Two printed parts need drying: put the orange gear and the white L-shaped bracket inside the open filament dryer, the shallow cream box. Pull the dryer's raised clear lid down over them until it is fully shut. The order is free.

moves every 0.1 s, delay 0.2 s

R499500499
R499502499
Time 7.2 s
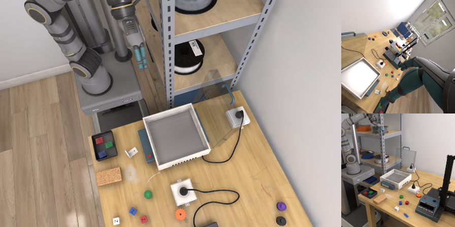C565 R476636365500600500532500405081t513490603i518589604m503590605e399627405

R500508499e500509500
R500517498e501518500
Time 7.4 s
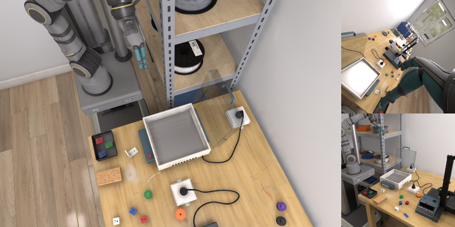C565 R476636365500600500532500405081t513490603i518589604m503590605e399627405

R500526498e500525500
R499532498e497527501
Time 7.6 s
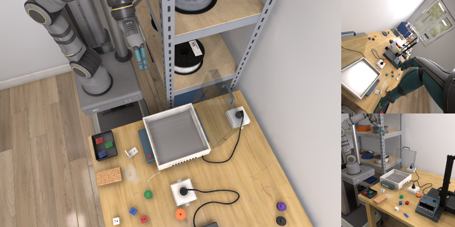C565 R476639365500600500532500405081t513490603i518589604m503590605e399630405

R499530499e498527501
R499528499e499527500
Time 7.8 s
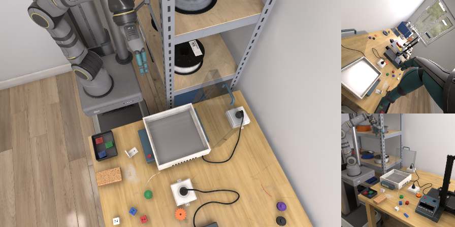C565 R476644365500600500532500405081t513490603i518589604m503590605e398634406

R500526499e500527500
R500525499e501526500
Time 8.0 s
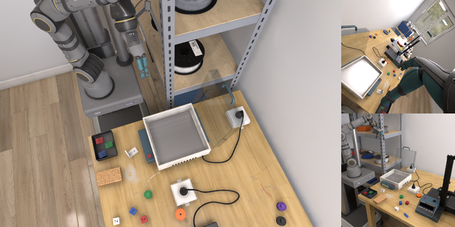C565 R476649365500600500532500405081t513490603i518589604m503590605e398639406

R499521499e502525499
R499513499e503519499
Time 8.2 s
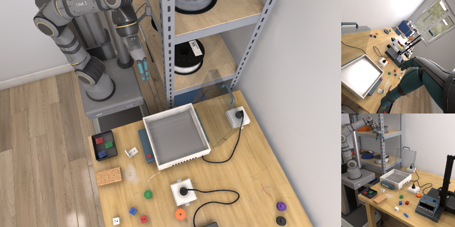C565 R476654365500600500532500405081t513490603i518589604m503590605e398644406

hold
hold
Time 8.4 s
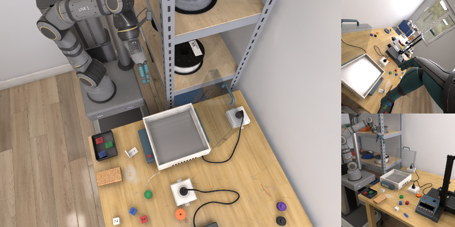C565 R476657365500600500532500405081t513490603i518589604m503590605e398648405

hold
R501509487500498501500t500501500i500499500m500499500
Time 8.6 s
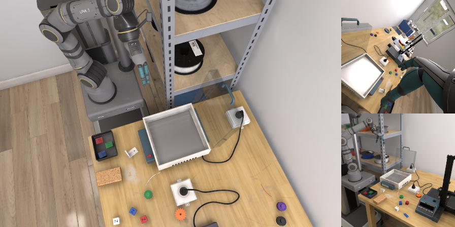C565 R476657365500600500532500405081t513490603i518589604m503590605e399648405

R502518475499495502500t500506501i500494501m500493500
R503529461498492503500t500511501i500488501m500488500
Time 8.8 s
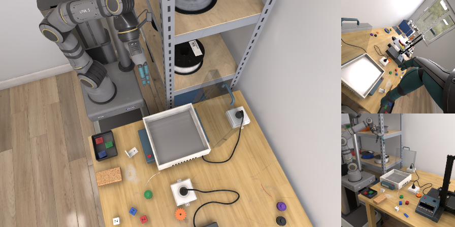C565 R476657364500600500532500405081t513490603i518589604m503589605e399648405

R505536452498489504500t500508501i500493501m500488500
R507541447497488505500t500506500i500495500m500495500
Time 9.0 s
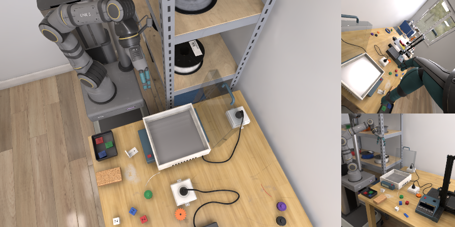C565 R477662358498600499536500407075t513495604i518583605m503583605e399648405

R508543445497487505500t500501500i500501500m500501500
R510543445496488504500t500511501i500492501m500497500
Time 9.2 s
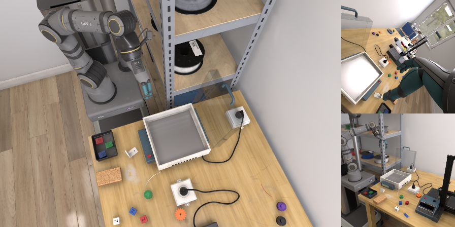C565 R478669349495600497543500410066t513500605i518579606m503577605e399648404

R510543444496488504500t500502500i500499500m500498500
R512543445496488504500t500507500i500496500
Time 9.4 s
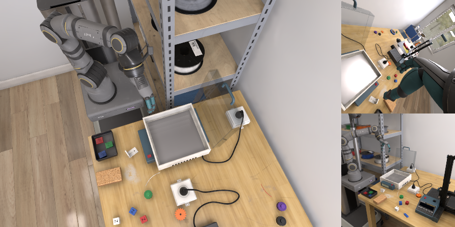C565 R479676340492600495550500413064t513502605i518578606m503578605e402648402

R513543445496487504500t501519498i500489499m500494499
R514544446496487504500t500500499i500501500m500499500
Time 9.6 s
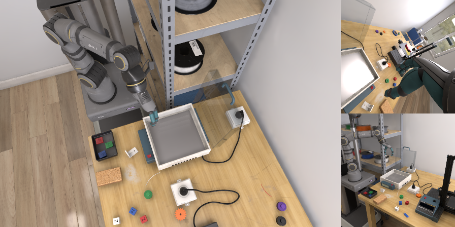C565 R481684330490599492556499417058t513505605i518575606m503576605e406647400

R514544446495487504500t500493500i500503500
R515544447495488503500
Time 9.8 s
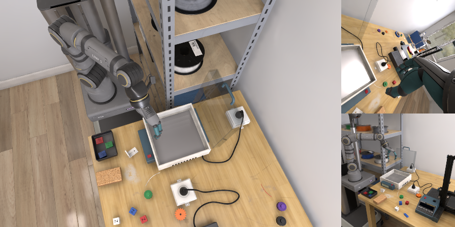C565 R484691321488599490562499422043t513515604i518569606m503573605e412647396

R516544447495488503500i500502499
R517544447495488503500t500498500m500501500
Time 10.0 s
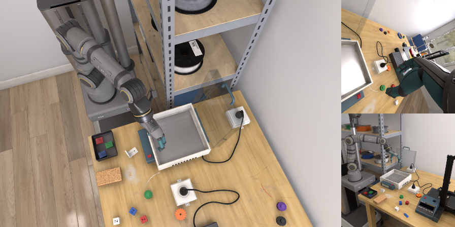C565 R486699312486598486568499427057t513505605i518575606m503575605e419648392

R518544447494487503500
R519544448494487503500
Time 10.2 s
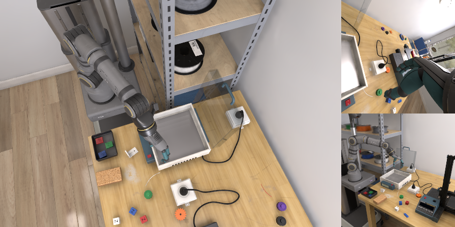C565 R489706303486597482573499432059t513503605i518575605m503575605e426650387

R520544449494487502500
R521545449495488502500
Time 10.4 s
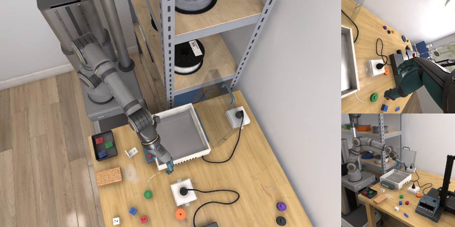C565 R492714294485596478578498438059t513503605i518575605m503576605e432653380

R522545450495488502500
R523545451494488501500
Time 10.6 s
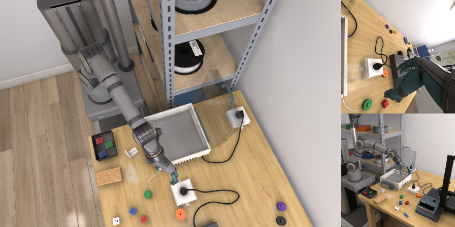C565 R496721285485595474582498443060t513503605i518575605m503576605e436658372

R523546452494487501500
R525546452494487501500
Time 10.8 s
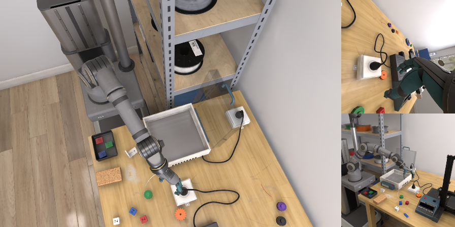C565 R500729276485594470586498449060t513503605i518575605m503576605e440665364

R525545454495488501500
R522541461495489500500
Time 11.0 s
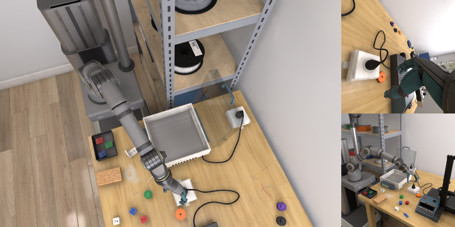C565 R504737268487593466590497456060t513503605i518575605m503576605e442675356

R517534470496491500500
R510522482
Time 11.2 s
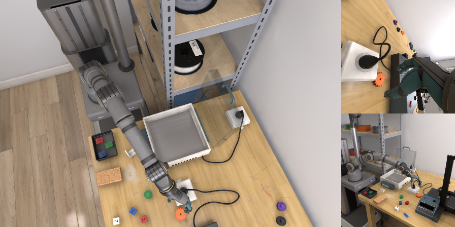C565 R508744260488592463593497463060t513503605i518575605m503576605e445688349

R505511492498497499500
hold
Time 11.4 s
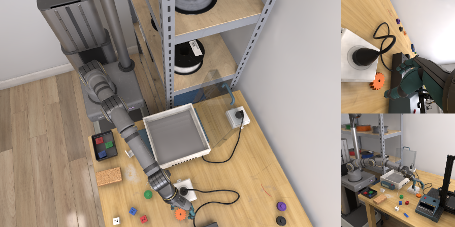C565 R510749256490591461594496467060t513503605i518575605m503576605e446698346

hold
R500499500500500500500
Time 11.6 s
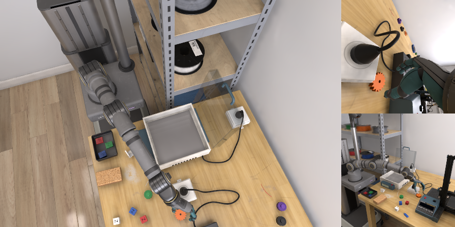C565 R511750256490591460594496467060t513503605i518575605m503576605e446700345

hold
hold
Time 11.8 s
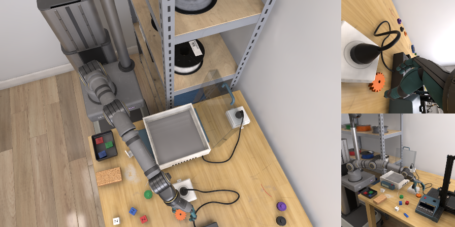C565 R511750256491591460594495468060t513503605i518575605m503576605e446700345

hold
R497508501
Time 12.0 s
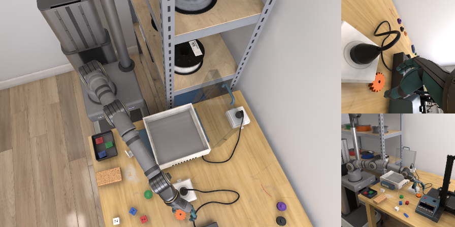C565 R511750256490591460594496467060t513503605i518575605m503576605e446700345

R496517501
R495525501
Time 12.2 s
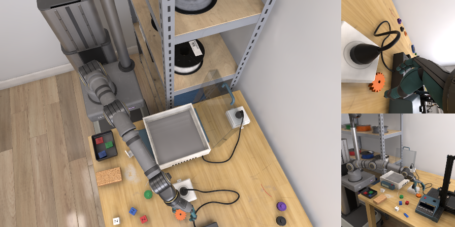C565 R511751256490591460594496468060t513503605i518575605m503576605e446700345

R496528501
R497525500
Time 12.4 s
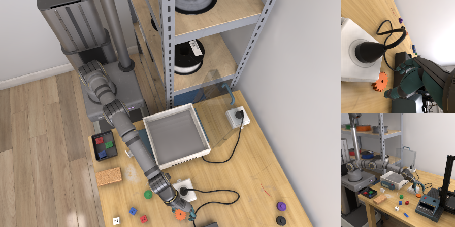C565 R510753256490591460594496467060t513503605i518575605m503576605e446700345

R498519500t500501500i500496500m500497500
R499512500t500504500i500494500m500495500
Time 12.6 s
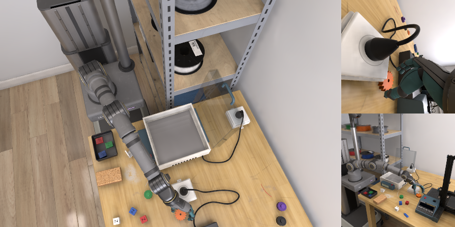C565 R510760256490591460594496468060t513503605i518575605m503576605e445701345

R499507500i500494500m500495500
Ri500494500m500495500
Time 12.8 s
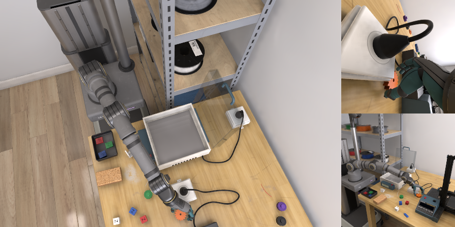C565 R509762256490591460594496467056t513504605i518572605m503573605e446703344

Rt500503500i500494500m500495500
Rt500503500i500495500m500495500
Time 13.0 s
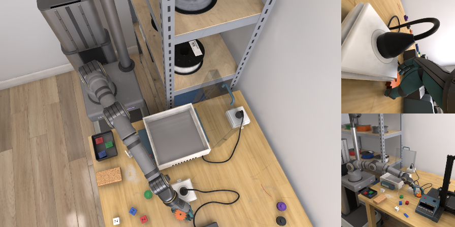C565 R509763256490591460594496467051t513506605i518569605m503570605e446703344

Rt500499500i500500501m500495500
Ri500501500m500495500
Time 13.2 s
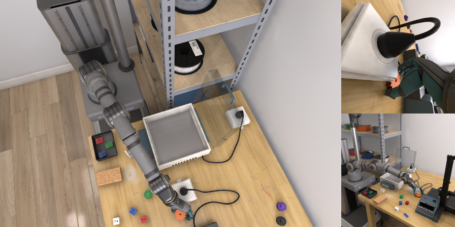C565 R509763256490591460594496467048t513507605i518567605m504567605e446703344

Rt500503500i500497500m500499500
Rt501510499i500494499m500499499
Rt501516499i500491499m500498499
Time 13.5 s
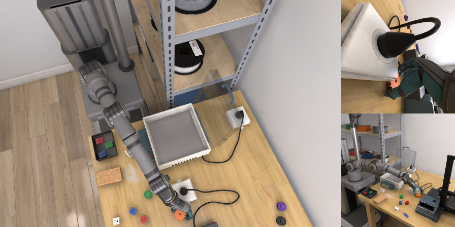C565 R509763256490591460594496467048t513506605i518566605m503566606e446703344

Rm500496499
Rt501515499i499490499m500494499
R499493499
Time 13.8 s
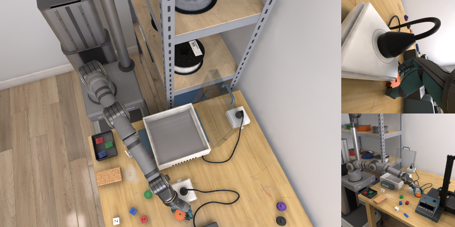C565 R509763256490591460594496467045t512508605i518566605m503566605e446703344

R498482499
R496467500500497500500
R493452501500493500500
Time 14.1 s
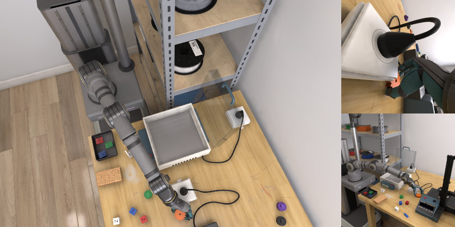C565 R509762256490591460594496468045t513508605i518565606m503566605e445702344

R489442506500488500500
R484438512500485500500
